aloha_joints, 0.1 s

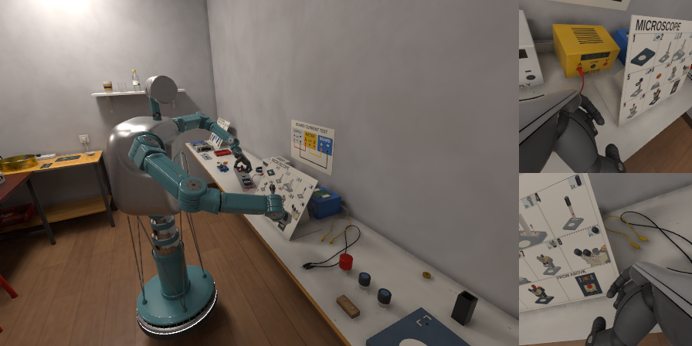R joints 65 48 -65 55 114 -63 18, 561 -295 122, -33 76 -56, 87 2 -50, 22, tips 17 21 107, 17 72 107, 6 44 74. L joints 100 65 -120 108 114 -28 51, 449 194 167, -30 -77 -55, -87 -2 50, 22, tips 17 -21 107, 17 -72 108, 7 -43 74. Torso joints 308. Base. Camera 398 -1223 698, 10 93 -36, 99 -13 -4
[1.752, 1.143, -2.087, 1.885, 1.991, -0.489, 0.888, 0.23, 0.017, -0.021, 0.107, 0.017, -0.072, 0.108, 0.007, -0.043, 0.074, 1.130, 0.837, -1.132, 0.962, 1.998, -1.104, 0.307, 0.22, 0.017, 0.021, 0.107, 0.017, 0.072, 0.107, 0.006, 0.044, 0.074, 0.308, 0.000, 0.000, 0.000]

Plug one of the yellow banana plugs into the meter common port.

[1.751, 1.142, -2.085, 1.883, 1.995, -0.491, 0.884, 0.22, 0.017, -0.021, 0.107, 0.017, -0.072, 0.108, 0.007, -0.043, 0.075, 1.130, 0.836, -1.133, 0.962, 1.997, -1.104, 0.308, 0.23, 0.017, 0.021, 0.107, 0.016, 0.072, 0.107, 0.006, 0.044, 0.074, 0.308, 0.014, -0.060, 0.075]
